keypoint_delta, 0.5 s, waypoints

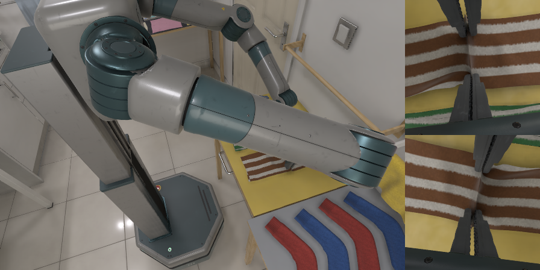R 291 856 506, -5 98 17, 96 0 29, 7. L 269 856 597, 5 99 -16, -96 0 -29, 2. Base. Camera 1641, -7 77 63, 100 9 0

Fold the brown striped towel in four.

R496441499495500498503500501 L495441499503500501494500499 B500500500
